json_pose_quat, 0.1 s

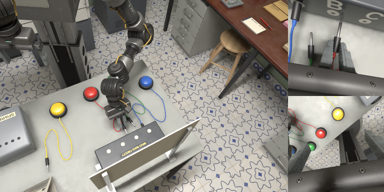R 311 52 413, 0 0 -100, 0 -100 0, 110. L 373 362 50, 41 22 -88, 49 -87 1, 12. Camera 758 385 965, -51 7 -86, 1 100 8
{"right": {"position": [0.311, 0.052, 0.413], "rotation": [0.000, 1.000, 0.000, 0.000], "gripper": 0.110}, "left": {"position": [0.373, 0.362, 0.050], "rotation": [0.056, -0.939, -0.247, -0.234], "gripper": 0.012}}

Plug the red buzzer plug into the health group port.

{"right": {"position": [0.312, 0.052, 0.413]}, "left": {"position": [0.367, 0.378, 0.050], "rotation": [0.058, -0.939, -0.244, -0.234], "gripper": 0.000}}
